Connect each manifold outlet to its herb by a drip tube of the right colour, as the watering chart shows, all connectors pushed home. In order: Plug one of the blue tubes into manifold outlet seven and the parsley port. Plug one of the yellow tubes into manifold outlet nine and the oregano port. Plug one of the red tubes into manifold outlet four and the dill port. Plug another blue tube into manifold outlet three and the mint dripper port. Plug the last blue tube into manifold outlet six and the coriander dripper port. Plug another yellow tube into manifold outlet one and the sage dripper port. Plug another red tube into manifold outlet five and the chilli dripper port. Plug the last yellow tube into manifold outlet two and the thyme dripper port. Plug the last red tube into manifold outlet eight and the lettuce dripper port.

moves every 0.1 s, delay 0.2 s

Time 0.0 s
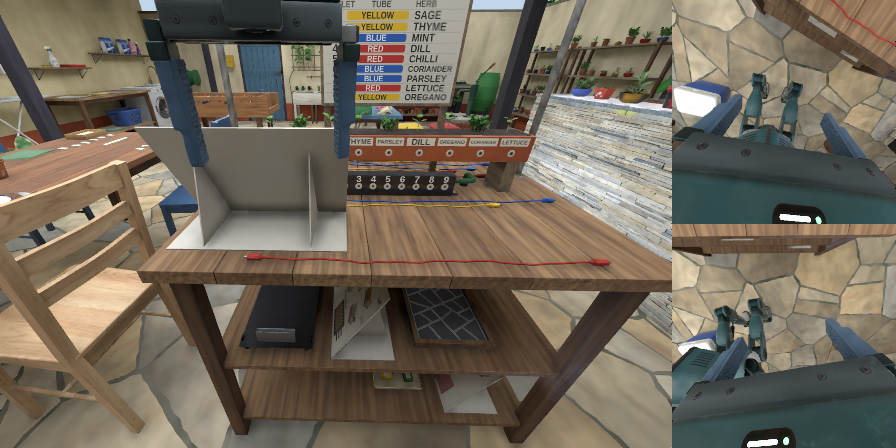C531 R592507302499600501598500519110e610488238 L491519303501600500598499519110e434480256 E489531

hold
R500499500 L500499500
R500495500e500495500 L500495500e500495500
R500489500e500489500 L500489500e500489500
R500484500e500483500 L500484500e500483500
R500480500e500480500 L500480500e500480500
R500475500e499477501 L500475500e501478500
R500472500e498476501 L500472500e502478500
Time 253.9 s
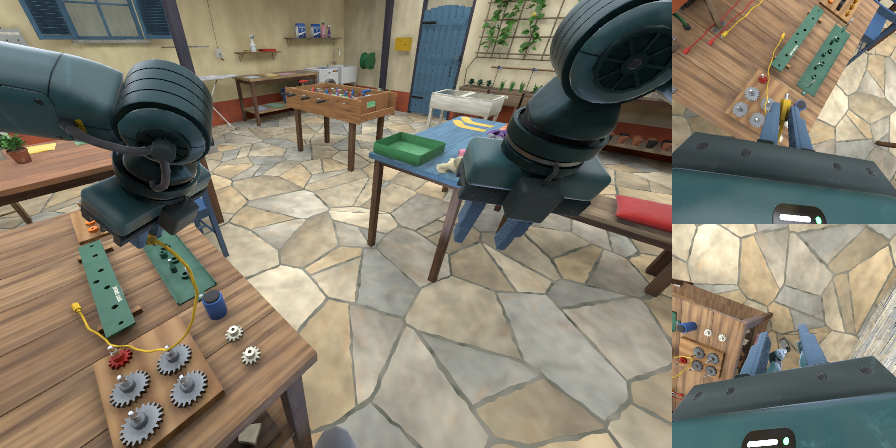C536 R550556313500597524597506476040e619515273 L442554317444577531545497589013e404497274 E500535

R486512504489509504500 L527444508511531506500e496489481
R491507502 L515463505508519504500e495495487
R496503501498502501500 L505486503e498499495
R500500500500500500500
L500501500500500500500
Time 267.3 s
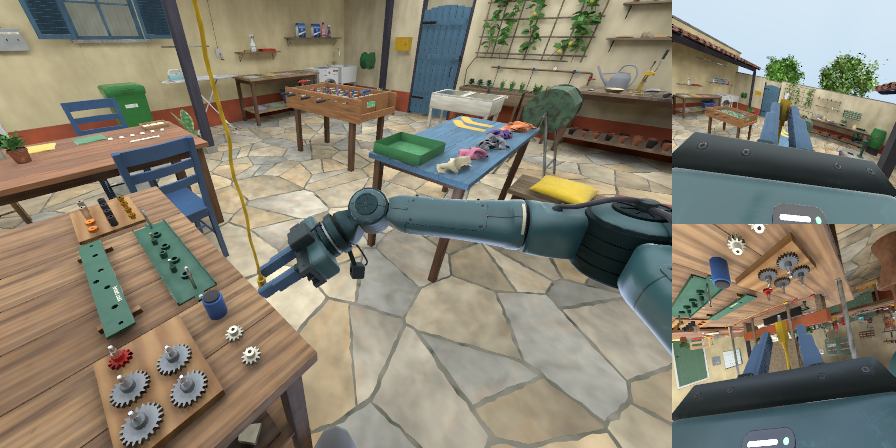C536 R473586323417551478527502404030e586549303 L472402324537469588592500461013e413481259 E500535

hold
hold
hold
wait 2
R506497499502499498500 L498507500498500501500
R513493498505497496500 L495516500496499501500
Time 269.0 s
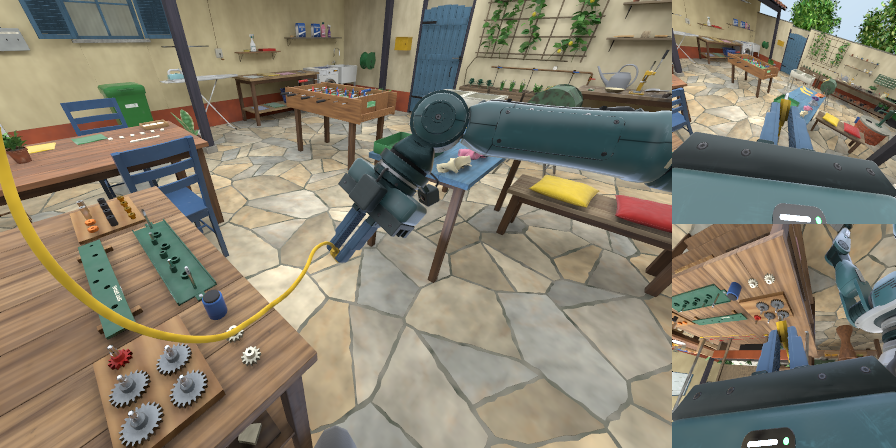C536 R507565319446583485559525424012e603524292 L459446323528512595596494473013e394494256 E500535

R551476497518486485500 L481565497481495504500e485518496
R550480497518486485500 L481565496481496504500e485519496
R550482498518486485500 L481565496481496504500e486519496
R550484498518486486500 L480566496481495504500
R551485498518486486500 L481565495481495504500
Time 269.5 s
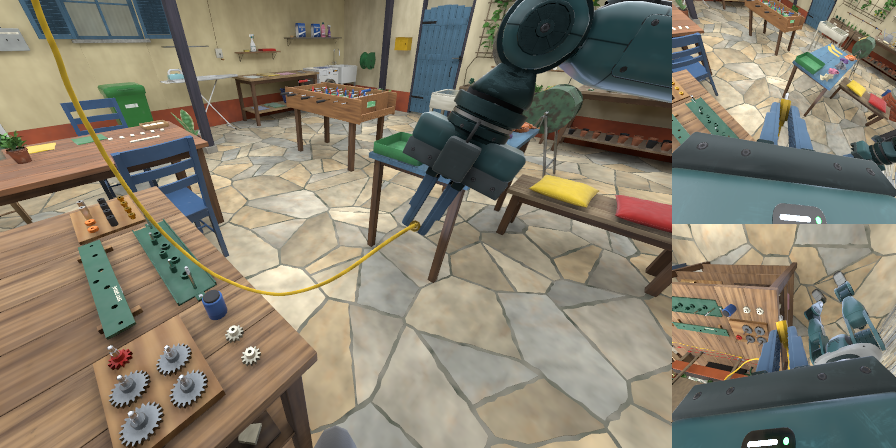C536 R533552317470595504582528450012e613515279 L449481321518544588598493483013e384504253 E500535

R551485498517486485500 L481564494481495504500
R549484498517486485500 L481564494481495504500
R548484499517486486500 L480564495481496503500e491519496
R543486499516488487500 L483557495483496503500e493516497
R537488498513490489500 L486547495486497503500e495513498
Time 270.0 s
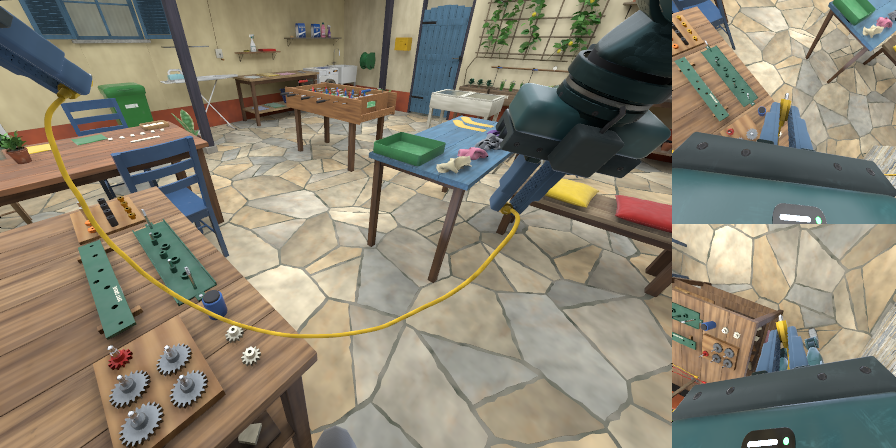C536 R559544316491595530597516480012e625517264 L438515319507572569600497493013e378515252 E500535

R527491498510493492500 L489534496489497503500e496509499
R517494500506495495500 L492522498493498501500
R508497500503497497500 L496511499
L499504500499500500500
hold
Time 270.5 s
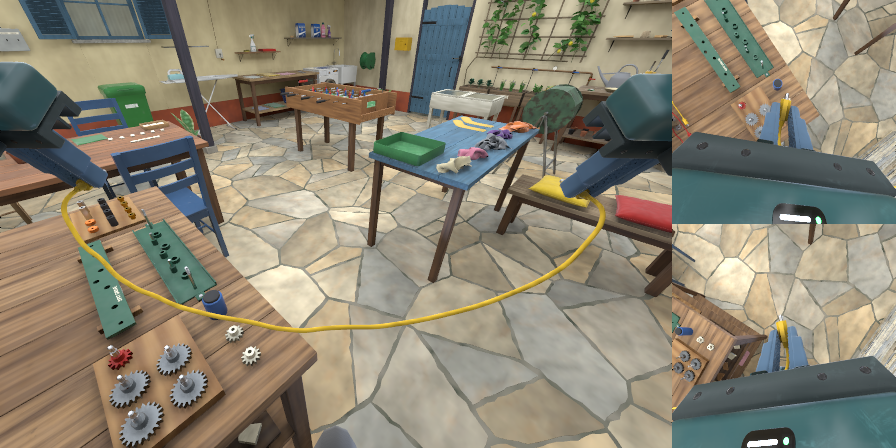C536 R576538315500587549600501498012e633524252 L432537317501586551600500499013e375522251 E500535

hold
hold
hold
hold
B499499498
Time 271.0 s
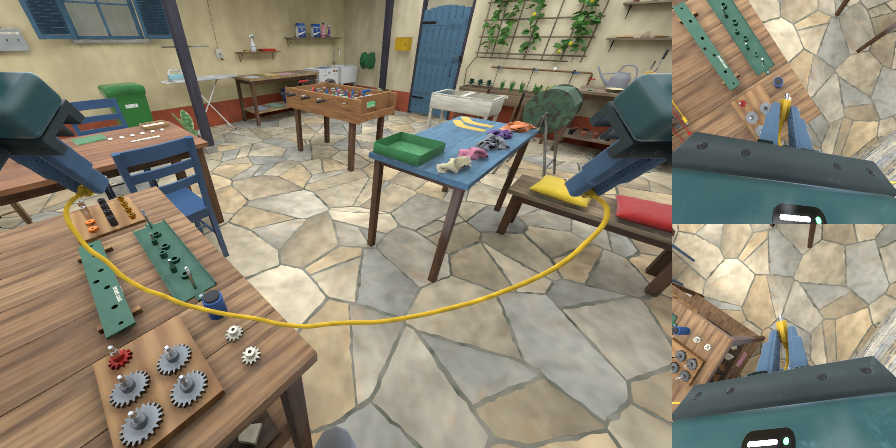C536 R577538315501587550600500499012e633524251 L431538317501587550600500499013e375522251 E500535

B496498491
B493495482
B489493473
B486490464
B483488456
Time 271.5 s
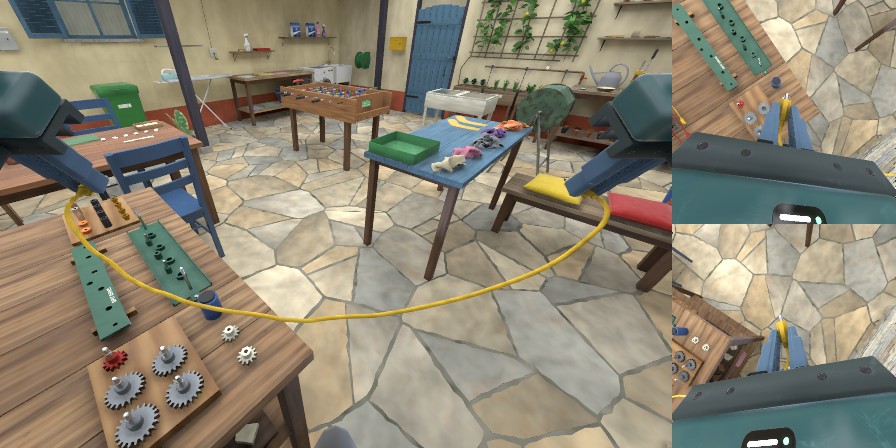C536 R577538315501587550600500499012e633524251 L432538317501587550600500499013e376522251 E500535

B480486448
B477484441
B474483435
B471482429
B469481424
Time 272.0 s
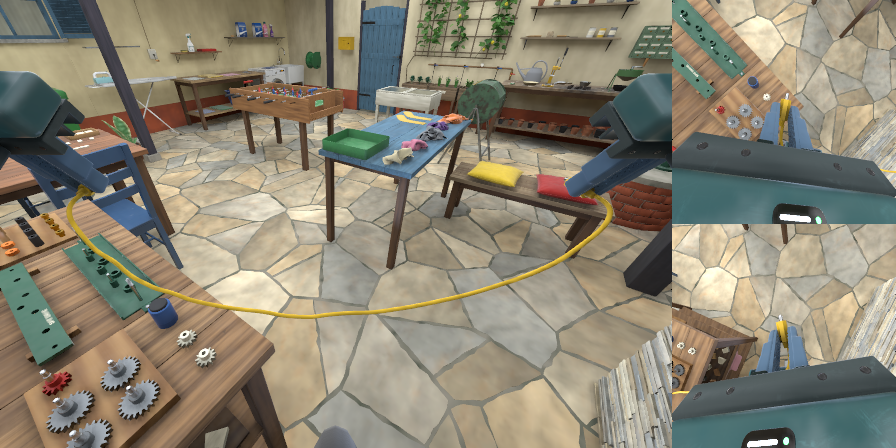C536 R577538315501587550600500499012e633524251 L432538317501587550600500499013e376522251 E500535

B468480420
B467479418
B466478416
B466478414
B466479414
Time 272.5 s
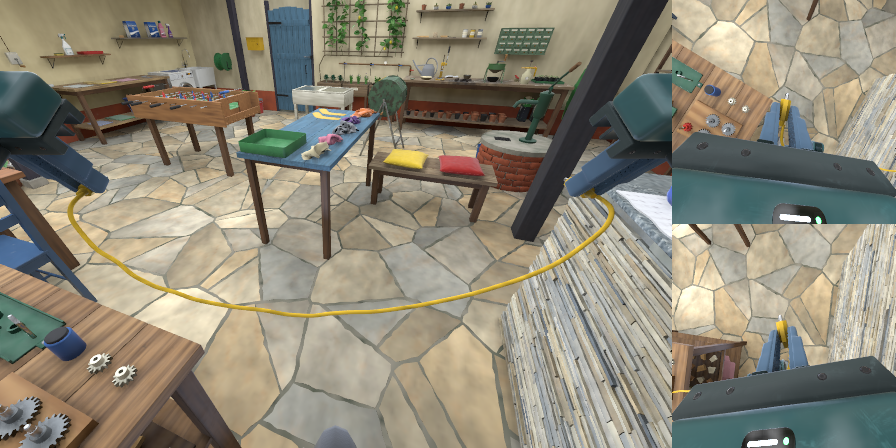C536 R577538315500587550600500499012e633524251 L432538317501587550600500499013e375522251 E500535

B466479416
B467479418
B468480421
B470481424
B472482429
